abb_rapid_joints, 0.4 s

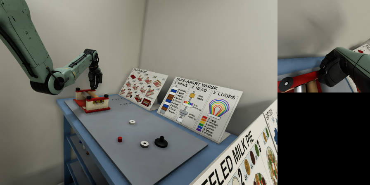R joints -36 25 92 4 -80 -7, 583 404 113, 0 0 -100, 73 68 0, 21, tips 19 34 149, 31 75 150, 8 74 150, -13 48 79. Torso joints 741. Base. Camera 123 -541 370, 68 69 -25, 73 -68 13
MoveAbsJ [-35.7,24.6,92.5,4.5,-80.3,-6.8], vmax, fine, tool0;
g_MoveTo 21.3;
Set_thumb [19.4,33.8,149.0];
Set_index [31.0,74.6,149.9];
Set_middle [8.3,73.9,150.4];
Set_ring [-13.3,48.3,79.4];
Set_torso [741.0];
Set_base [0.0,0.0,0.0];

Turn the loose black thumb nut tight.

MoveAbsJ [-35.7,24.6,92.4,4.4,-80.3,-6.8], vmax, fine, tool0;
g_MoveTo 1.8;
Set_thumb [24.1,74.3,132.6];
Set_index [28.0,57.3,143.2];
Set_middle [7.2,56.4,141.5];
Set_ring [-13.3,48.4,73.4];
Set_base [0.1,0.0,0.0];
